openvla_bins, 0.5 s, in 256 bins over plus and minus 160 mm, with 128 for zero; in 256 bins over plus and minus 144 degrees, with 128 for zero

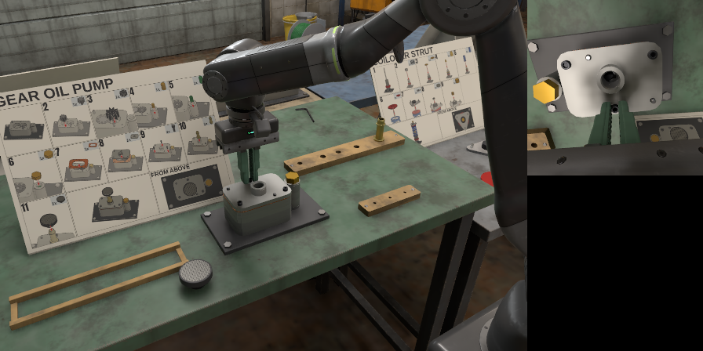R -28 0 873, 3 84 54, -91 25 -34, 9. Camera 1401, -3 -84 -54

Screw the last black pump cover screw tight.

128 128 128 130 176 159 0
